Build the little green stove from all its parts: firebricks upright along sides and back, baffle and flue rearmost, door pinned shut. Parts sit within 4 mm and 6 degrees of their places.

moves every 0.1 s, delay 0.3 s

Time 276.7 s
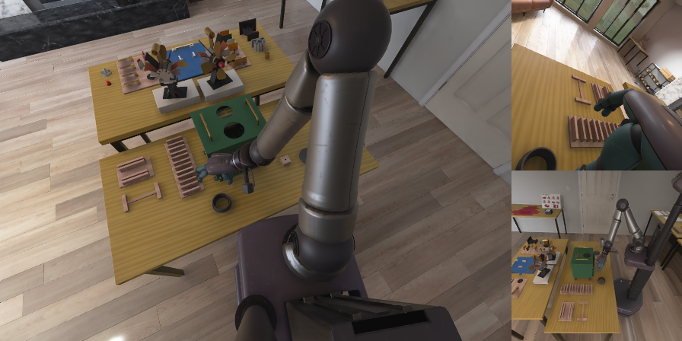C562 R465677326483598500402483496085t515497624i524596625m506597625r490540566l479539559e528548323

R500559495502489493500
R501545497
R502527498
R501514499
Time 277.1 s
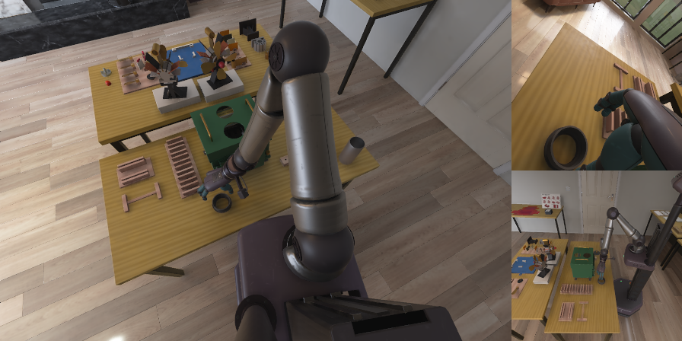C562 R465699324499600499403499476085t515497624i524596625m506597625r490540566l479539559e517564336

hold
hold
hold
hold
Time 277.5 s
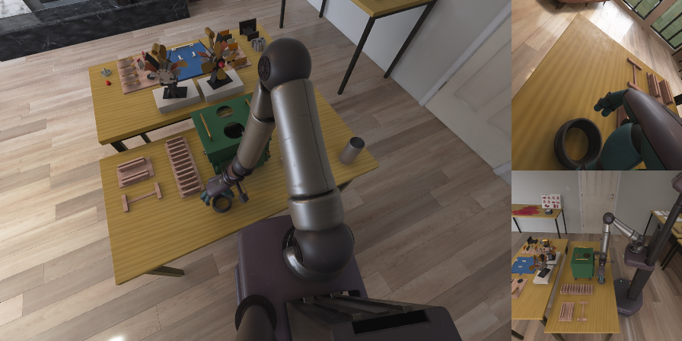C562 R465706324500600500404500474085t515497624i524596625m506597625r490540566l479539559e515570339

R501505499
R501511500
R501516500
R501517500
R501517499
